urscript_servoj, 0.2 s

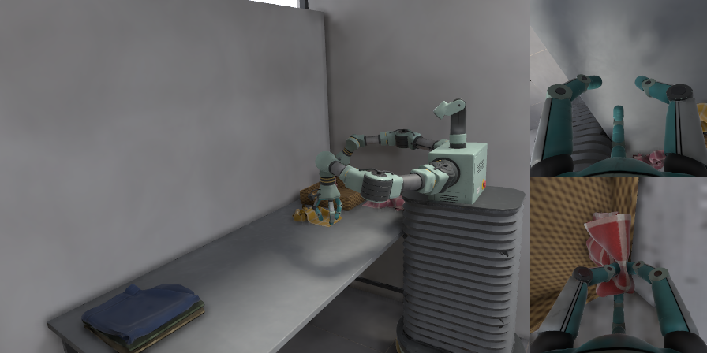R joints 101 28 -110 49 -104 60 -141, 789 -298 923, 59 0 -81, 70 -50 51, 33, tips 0 -4 144, 9 12 146, -47 27 147. L joints 117 77 -106 107 -123 121 0, 400 453 930, 0 0 -100, 98 20 0, 55, tips 0 35 147, 31 -18 146, -31 -18 146. Torso joints 254. Base. Camera -365 1760 1492, 62 -75 -24, -78 -62 -8
servoj([1.7561, 0.4836, -1.9184, 0.8559, -1.8086, 1.0393, -2.4639]) # right
rq_move(197) # right
set_thumb([0.000, -0.004, 0.144]) # right
set_index([0.009, 0.012, 0.146]) # right
set_middle([-0.047, 0.027, 0.147]) # right
servoj([2.0500, 1.3402, -1.8519, 1.8747, -2.1423, 2.1177, 0.0018]) # left
rq_move(156) # left
set_thumb([0.000, 0.035, 0.147]) # left
set_index([0.031, -0.018, 0.146]) # left
set_middle([-0.031, -0.018, 0.146]) # left
set_torso([0.254])
set_base([0.000, 0.000, 0.0000])

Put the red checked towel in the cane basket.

servoj([1.7624, 0.5052, -1.9375, 0.9094, -1.8017, 1.0896, -2.4622]) # right
rq_move(223) # right
set_thumb([0.000, 0.003, 0.140]) # right
set_index([-0.002, -0.001, 0.139]) # right
set_middle([-0.047, 0.027, 0.146]) # right
set_thumb([0.000, 0.036, 0.147]) # left
